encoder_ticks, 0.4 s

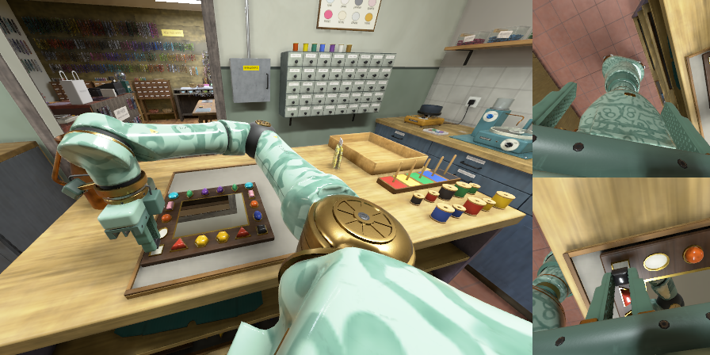R joints 102 52 -81 118 -124 124 -13, 406 -220 1122, 0 0 -100, 59 -81 0, 19. L joints 148 23 -92 87 -95 141 -162, 337 90 1392, 0 0 -100, 0 -100 0, 110. Torso joints 368. Base. Head -68 32. Camera 90 -83 1427, 33 -79 -52, -92 -38 0
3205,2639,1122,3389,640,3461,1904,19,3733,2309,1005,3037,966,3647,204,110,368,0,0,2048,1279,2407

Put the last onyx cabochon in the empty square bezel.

3187,2643,1119,3393,633,3445,1912,0,3733,2308,1005,3037,966,3647,204,110,368,0,0,2048,1281,2407
